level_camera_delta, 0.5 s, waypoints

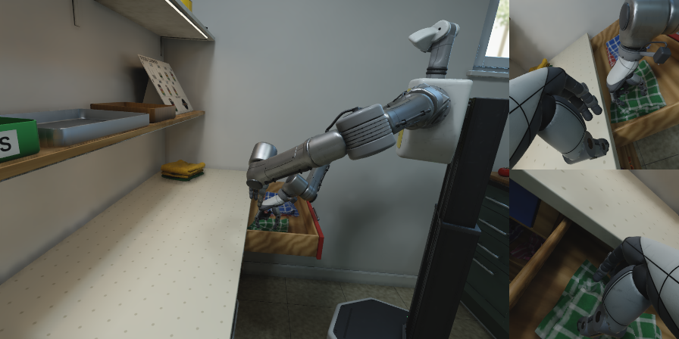R 92 565 1143, 0 100 0, -99 0 13, 37, tips 13 14 134, 16 88 135, 7 47 80, -11 43 71. L 44 380 980, -1 99 11, 10 11 -99, 36, tips 14 -25 134, 25 -77 136, 6 -77 135, -11 -77 131. Base. Camera 1313, 2 26 97, 100 -7 0

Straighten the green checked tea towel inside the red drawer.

R496507498500500500501t500500500i500500500m500499500r500500501 L500500500500500500501t500500500i500499500m500499500r500500500 B500500500
